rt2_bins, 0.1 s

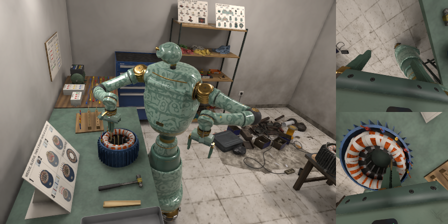R 419 -193 983, 0 0 -100, 24 -97 0, 3. L 338 358 1040, -1 -1 -100, 0 -100 1, 110. Base. Camera 1245 585 1772, -78 -38 -49, -49 86 11

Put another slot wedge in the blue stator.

0 128 128 127 128 128 128 255 128 128 128 128 128 128 0 128 128 128
